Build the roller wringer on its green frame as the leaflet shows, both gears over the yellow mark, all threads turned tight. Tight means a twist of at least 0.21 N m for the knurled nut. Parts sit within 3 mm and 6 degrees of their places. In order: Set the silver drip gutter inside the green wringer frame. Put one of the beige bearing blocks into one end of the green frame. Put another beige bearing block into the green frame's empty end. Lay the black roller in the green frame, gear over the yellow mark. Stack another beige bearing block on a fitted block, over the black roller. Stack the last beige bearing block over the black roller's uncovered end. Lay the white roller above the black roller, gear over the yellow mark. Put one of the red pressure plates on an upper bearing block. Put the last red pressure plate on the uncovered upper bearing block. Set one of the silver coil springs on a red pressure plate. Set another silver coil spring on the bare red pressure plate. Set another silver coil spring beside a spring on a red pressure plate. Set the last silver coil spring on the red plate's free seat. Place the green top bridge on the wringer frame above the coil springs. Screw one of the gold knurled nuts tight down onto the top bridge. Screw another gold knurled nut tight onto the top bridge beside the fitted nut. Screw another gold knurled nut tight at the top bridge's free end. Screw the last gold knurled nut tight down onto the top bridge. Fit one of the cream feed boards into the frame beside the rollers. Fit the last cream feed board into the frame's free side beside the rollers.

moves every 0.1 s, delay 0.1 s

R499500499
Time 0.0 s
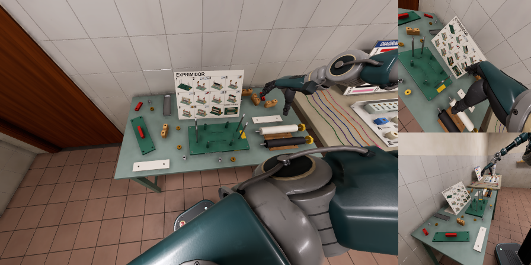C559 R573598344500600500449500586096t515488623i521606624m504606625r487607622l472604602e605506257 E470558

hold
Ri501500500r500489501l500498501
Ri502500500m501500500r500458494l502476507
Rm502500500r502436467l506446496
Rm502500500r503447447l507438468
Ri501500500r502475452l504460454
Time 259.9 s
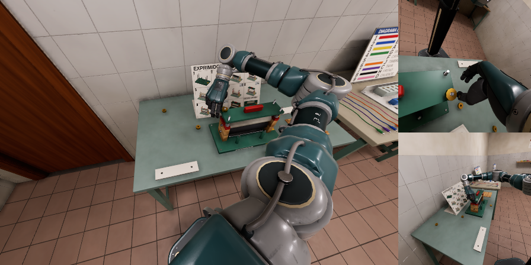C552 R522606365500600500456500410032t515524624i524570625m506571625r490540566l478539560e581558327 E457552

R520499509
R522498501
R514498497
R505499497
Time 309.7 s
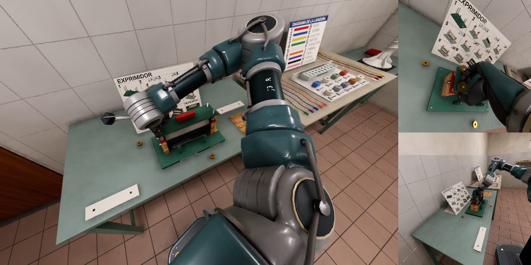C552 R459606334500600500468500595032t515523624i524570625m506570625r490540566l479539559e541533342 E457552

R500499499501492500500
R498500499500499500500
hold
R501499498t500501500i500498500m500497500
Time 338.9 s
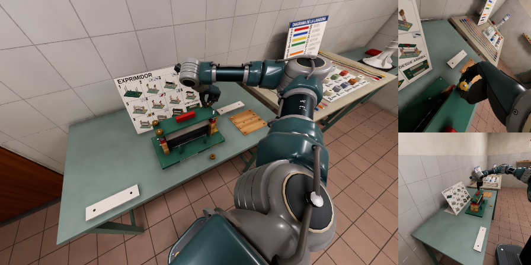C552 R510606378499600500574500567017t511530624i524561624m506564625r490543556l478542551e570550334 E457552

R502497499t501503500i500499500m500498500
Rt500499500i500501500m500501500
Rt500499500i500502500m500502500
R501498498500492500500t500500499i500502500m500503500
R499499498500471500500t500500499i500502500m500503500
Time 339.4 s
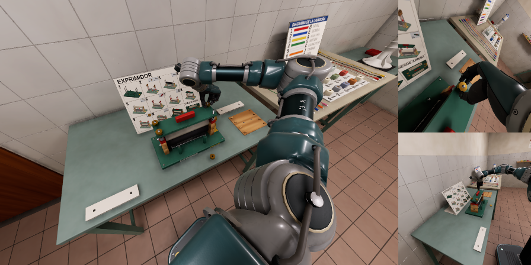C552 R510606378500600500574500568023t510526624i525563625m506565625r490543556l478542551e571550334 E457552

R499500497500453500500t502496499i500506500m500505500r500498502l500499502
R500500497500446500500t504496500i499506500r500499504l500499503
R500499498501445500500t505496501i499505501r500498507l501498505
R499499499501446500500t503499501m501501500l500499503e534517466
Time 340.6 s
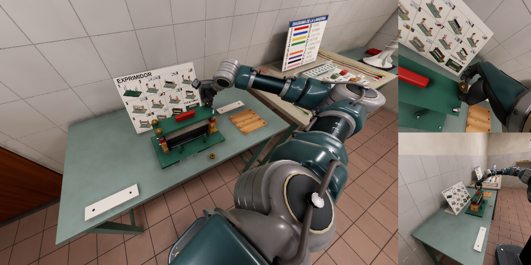C552 R509605378500600501463499593032t515523624i524570626m507571625r490540566l479539560e593558316 E457552

hold
R500499498
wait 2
Rt500501500i500498500m500499500
R501499498t500505500i500494500m500495500
hold
R500500498t500505500i500494500m500495500
Rt500499500i500494500m500495500
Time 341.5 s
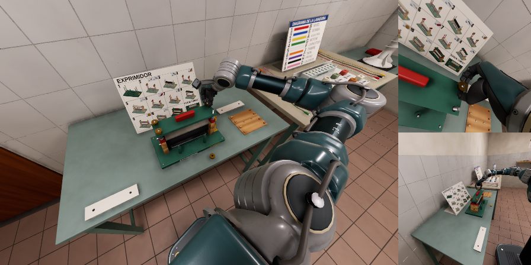C552 R510605377500600501463499593023t515527625i524565626m506566625r490540566l479539560e593558316 E457552

R499500499500502500500t500499500i500499500m500495500
R500500499500514500500t501506499i499496499m500498499
R500500498500527500500t502519495i498492497m499494497r500501498l500501498
R500499498500534500500t503528490i498487495m499490494r500500497l501500497
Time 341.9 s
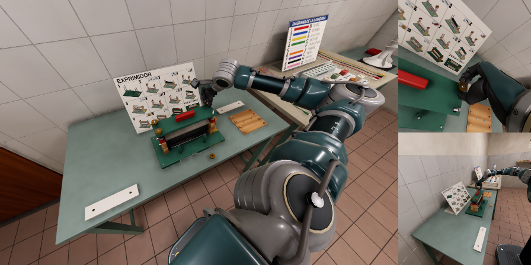C552 R509605378499600501476499597021t515527624i524563626m507564626r490540566l479539560e591557318 E457552

R501499499500533500500m499488495
R501499499500521500500t506526490i497486495m500486494r500500497l501501497
Rt509528489i497486495m500485494r500500497l501500497
hold
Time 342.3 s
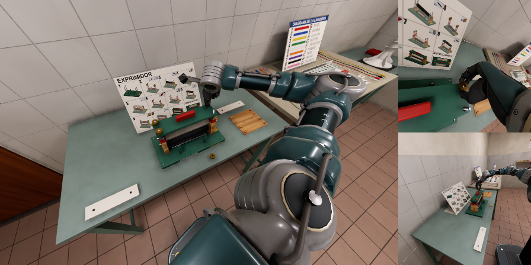C552 R510605377499600501513499599017t510531623i525561625m506564625r490540562l479540556e586555323 E457552

Rt511528489r500500497l500500498
R501498499500503499500t511529488i496485494m499484493l500500498
R502499499500514499500t511530488r500501497
R502499499500524500500t512530487l500501498
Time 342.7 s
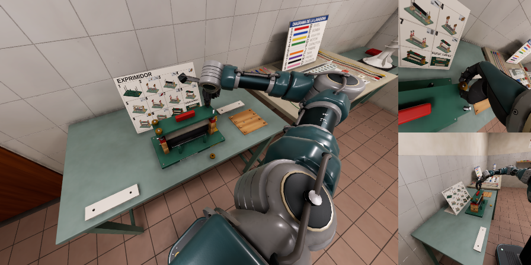C552 R510605377500600501517499598017t510531623i526561625m507564625r490540559l479540553e584554325 E457552

R502499499500518500500
R502499498500508500500t514530487i495485494m498483492r499501498
R503498498
Rt515530487r499501499l500501499
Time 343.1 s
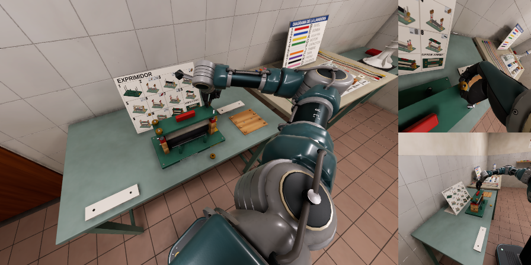C552 R510605377499600501537499593016t510531623i526561625m507564625r490541557l479541552e581554328 E457552

R503499498500503500500
R503499498500514500500
R503499498500524499500t516531487i495484494r500501499
R502499498500519499500
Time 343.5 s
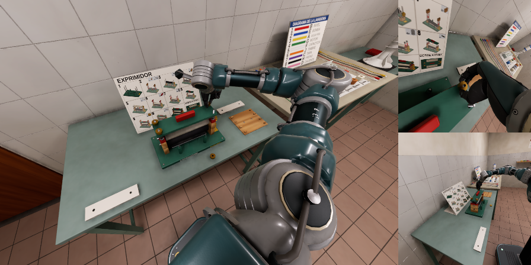C552 R510605377499600501548499588017t511531623i525562625m507563624r490542556l478542551e577553330 E457552

R500498499500508500500i496481493m499487494
hold
hold
R498499500500511500500
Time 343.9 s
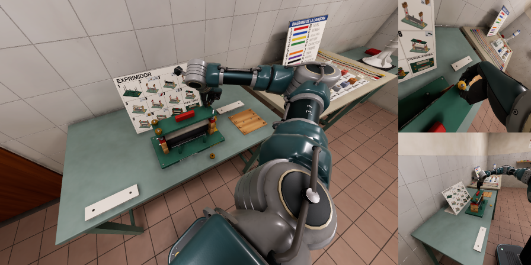C552 R510605377500600501558499581016t512530624i525563626m506560624r490542556l478542551e575553332 E457552

R497499501500520500500
R497498501500515500500t515532486i495480492m500491496r500501500
R497498501
Rt519532486m500490496
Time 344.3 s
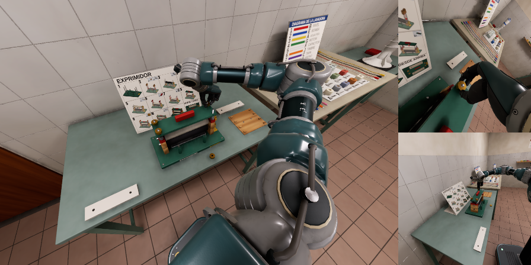C552 R510605377501600501572499569015t510531623i525562626m506560624r490543556l478542551e570552335 E457552

hold
Rt513525491i497485494m500493497
Rt506509498i499495498m500497499
R497497501500501501500t500499500i500501500m500501500
Ri500501500
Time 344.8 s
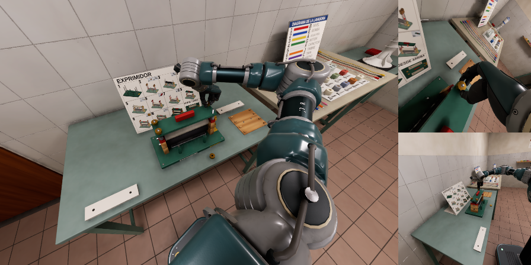C552 R510605377501600501572499569016t509530624i525563625m506560624r490543556l478542551e570552335 E457552

R497498500501497501500t501498500i500502500m500502500
R497499499501480501500t502498500i500502500m500502500
R498500499500461500500t503495500i499506500m500506500r500499501l500499501
R499499498500451500500t505494500m501508500r500500503
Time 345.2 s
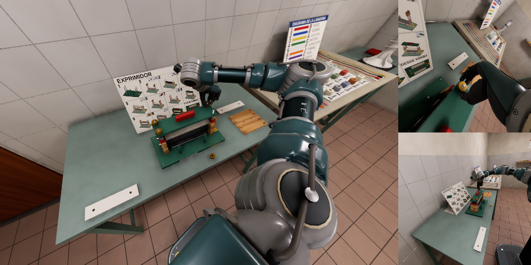C552 R510605378500600501558499581023t509527624i525566626m506564625r490543556l478542551e576553331 E457552

R500499497500450500500t505496501m501509501r500499505l500499504
R500499497500450500500m501503501r500497505l501499504
R499499498500450500500t502501501r500498506l501499506
R500499498500452500500t501501500m500498500e523508474
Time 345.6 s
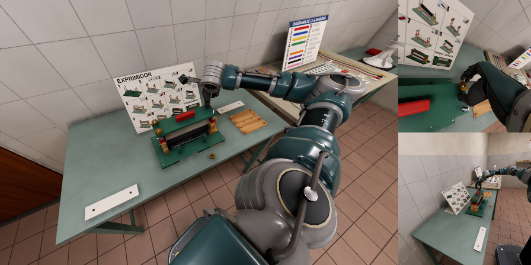C552 R509605377501600501479500598034t514522625i524570626m507571625r490540562l479540555e590556319 E457552

R500499498500455501500r500501503l500500503
R500498499501470501500r500500502l500500502
R500498499501488501500
R499499498500497501500
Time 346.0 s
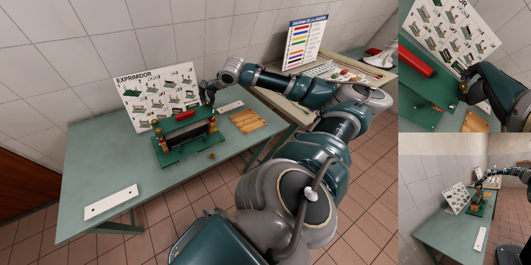C552 R509604377501600502439499579032t514523624i524571626m507571625r490541565l478539559e595557314 E457552

hold
R500500499
Rt500502500i500497500m500498500
Rt500505500i500494500m500495500
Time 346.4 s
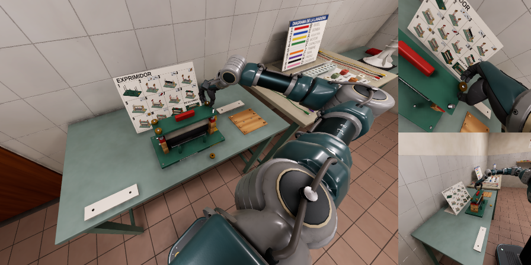C552 R509604377500600502438499579032t515523624i524570626m507570625r490540566l478539559e595557314 E457552

R500499498
Rt500504500i500494500m500495500
Rt500504500i500494500m500495500
R500500498t500499500i500494500m499500500
